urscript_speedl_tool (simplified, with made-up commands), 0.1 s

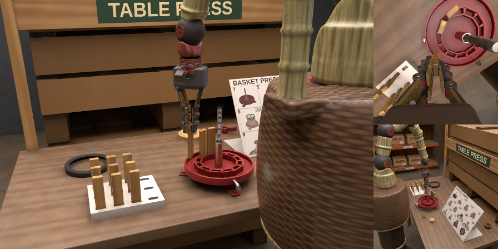R 6 339 981, -1 100 -1, 94 1 -33, 10. Base. Camera 526, -1 32 95, 100 2 0

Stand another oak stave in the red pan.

speedl(in_tool([0.098, 0.042, 0.020, 0.01, -0.03, -0.30]), a=5)
rq_move(254)
set_base([0.000, 0.000, 0.00])
